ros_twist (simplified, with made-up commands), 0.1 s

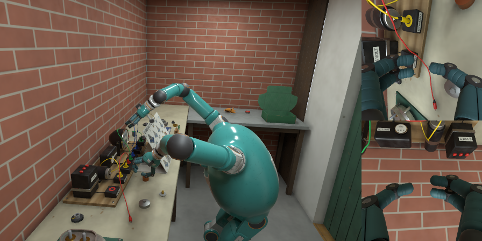R 594 -2 328, 74 7 -67, -11 99 -1, 26, tips 0 -22 130, 12 21 131, -12 21 131. L 500 148 122, 63 -11 -77, -78 -10 -62, 23, tips 0 20 129, 12 -19 131, -12 -19 131. Base. Camera 232 1186 752, 6 -95 -31, -100 -7 4

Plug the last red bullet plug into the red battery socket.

right_twist: {linear: {x: 0.000, y: 0.000, z: 0.000}, angular: {x: 0.00, y: 0.00, z: 0.00}}
right_gripper: {position: 0.025}
right_thumb: {thumb_x: 0.000, thumb_y: 0.000, thumb_z: 0.000}
right_index: {index_x: 0.000, index_y: 0.000, index_z: 0.000}
right_middle: {middle_x: 0.000, middle_y: 0.000, middle_z: 0.000}
left_twist: {linear: {x: 0.030, y: 0.042, z: 0.015}, angular: {x: -1.24, y: 0.29, z: 1.54}}
left_gripper: {position: 0.023}
left_thumb: {thumb_x: 0.000, thumb_y: 0.000, thumb_z: 0.000}
left_index: {index_x: 0.000, index_y: 0.000, index_z: 0.000}
left_middle: {middle_x: 0.000, middle_y: 0.000, middle_z: 0.000}
cmd_vel: {linear: {x: 0.000, y: 0.000}, angular: {z: 0.00}}
